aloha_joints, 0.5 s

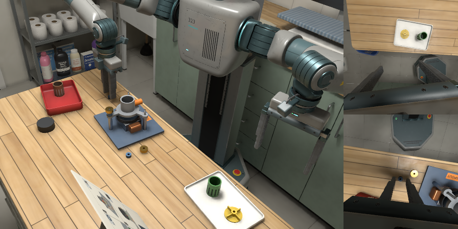R joints 115 40 -115 127 -80 72 93, 478 -176 30, 0 0 -100, 20 98 0, 38. L joints 111 75 -88 102 100 -110 29, 500 519 168, 0 0 -100, 0 -100 0, 128. Torso joints 618. Camera 1188 658 777, -63 -47 -62, -63 78 5
[1.933, 1.301, -1.534, 1.776, 1.753, -1.920, 0.509, 1.00, 2.001, 0.693, -2.004, 2.208, -1.389, 1.264, 1.619, 0.30, 0.618]

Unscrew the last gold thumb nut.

[1.931, 1.302, -1.535, 1.777, 1.752, -1.918, 0.509, 1.00, 2.126, 0.445, -1.983, 1.857, -1.121, 1.308, 2.296, 0.30, 0.619]
